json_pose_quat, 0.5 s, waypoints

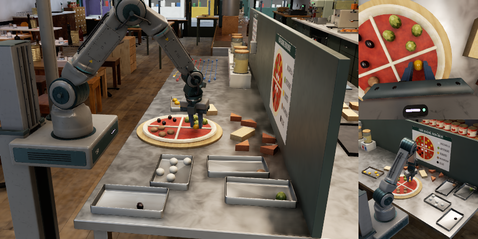R 514 186 48, 7 25 -97, 96 -27 0, 26. Base. Camera 607 -1195 564, -11 94 -34, 99 12 0
{"arm": {"position": [0.514, 0.186, 0.048], "rotation": [0.076, -0.791, -0.598, -0.105], "gripper": 0.026}, "base": [0.000, 0.000, 0.000]}

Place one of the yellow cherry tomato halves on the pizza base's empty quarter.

{"arm": {"position": [0.514, 0.186, 0.035], "gripper": 0.024}}
